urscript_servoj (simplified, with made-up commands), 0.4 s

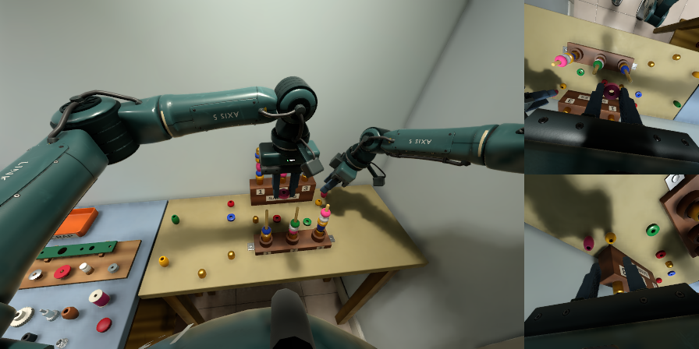R joints 98 28 -126 67 -49 46 133, 602 -151 878, 15 38 -91, -92 38 1, 38. L joints 92 13 -85 91 -88 95 -90, 438 -7 1000, 0 1 -100, -21 98 1, 26. Torso joints 392. Base. Camera 113 9 1328, 75 8 -65, 11 -99 0
right: servoj([1.7108, 0.4836, -2.2043, 1.1713, -0.8586, 0.7962, 2.3190])
right: rq_move(166)
left: servoj([1.6117, 0.2270, -1.4916, 1.5823, -1.5274, 1.6656, -1.5682])
left: rq_move(194)
set_torso([0.392])
set_base([0.000, 0.000, 0.0000])

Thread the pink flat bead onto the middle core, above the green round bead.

right: servoj([1.6132, 0.4021, -2.2130, 0.9684, -0.8358, 0.7545, 2.3984])
left: servoj([1.6085, 0.1082, -1.4991, 1.4745, -1.5404, 1.6522, -1.5588])
left: rq_move(206)
set_base([0.000, 0.000, 0.0004])
